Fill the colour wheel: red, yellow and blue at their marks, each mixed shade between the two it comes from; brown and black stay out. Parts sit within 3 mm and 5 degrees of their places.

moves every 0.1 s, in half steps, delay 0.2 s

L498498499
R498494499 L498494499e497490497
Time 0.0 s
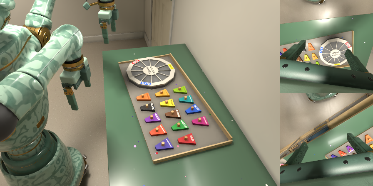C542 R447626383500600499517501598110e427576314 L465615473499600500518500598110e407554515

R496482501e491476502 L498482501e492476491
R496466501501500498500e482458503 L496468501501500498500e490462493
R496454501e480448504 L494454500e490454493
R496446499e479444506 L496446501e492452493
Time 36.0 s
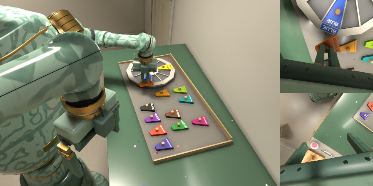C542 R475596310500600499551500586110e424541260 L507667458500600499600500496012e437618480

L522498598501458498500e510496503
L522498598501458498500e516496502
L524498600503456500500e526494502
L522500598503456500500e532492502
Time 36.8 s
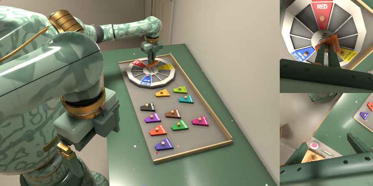C542 R475596310500600499551500586110e424541260 L517667500500600499582501557012e448615481

L511518544503482500500
L506522528503490500500
L502518514503494500500
L501508506501498498500
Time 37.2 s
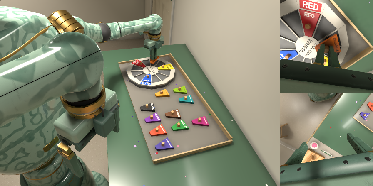C542 R476596310500600499551500586110e424541261 L520671511500600499572501569012e455613480

L500502500
hold
hold
hold
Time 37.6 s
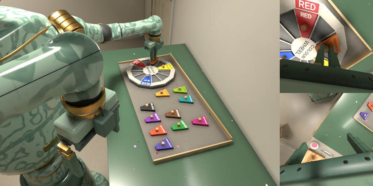C542 R475596310500600499551500586110e424541261 L520672511500600500572500570012e455614480

L499506502
L500514503
L502516501
L500516500
L498514499
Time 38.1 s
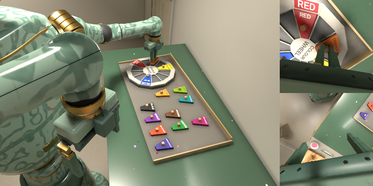C542 R475596310500600499551500586110e424541261 L520674512500600500572500570012e456614479

L498510499
L499506502
hold
hold
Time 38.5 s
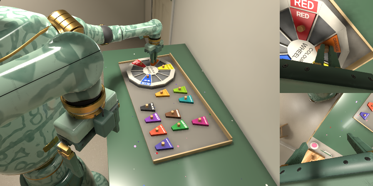C542 R475596310500600499551500586110e424541261 L520677512500600500572500570012e456615479

hold
L500498500500500500523
hold
hold
hold
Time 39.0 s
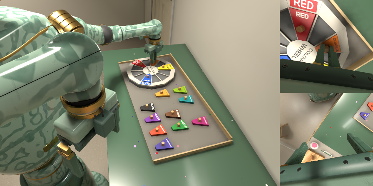C542 R476596310500600499551501586110e424541261 L520677512500600500572500570035e456615479

L498490499
L500472500
L501466493
L502476481
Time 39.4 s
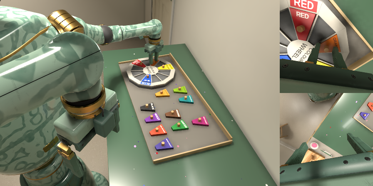C542 R476596310500600499551501586110e424541261 L520675512500600500572500570035e455614479

L505486464500502500500
L510492445500506500500
L515496425500508500500
L517496409500510500500
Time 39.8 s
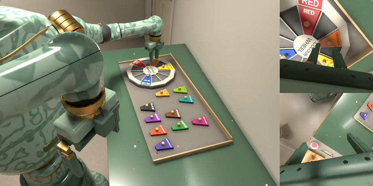C542 R475596310500600499551501586110e424541261 L521671506501600500573499569035e453614480

L517498399500510500500
L519500398497510500500
L520500399497510500500e515504494
L519500398497510500500e523504493
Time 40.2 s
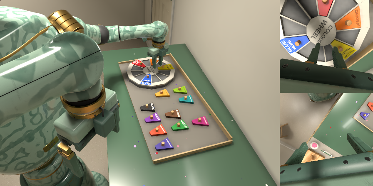C542 R475596310500600499551501586110e424541261 L525670485501600501577499563035e452615479

L519500398497510500500e528498494
L520498399498510499500e536494493
L521498398498510499500e543492490
L520498396498510499500e548490487
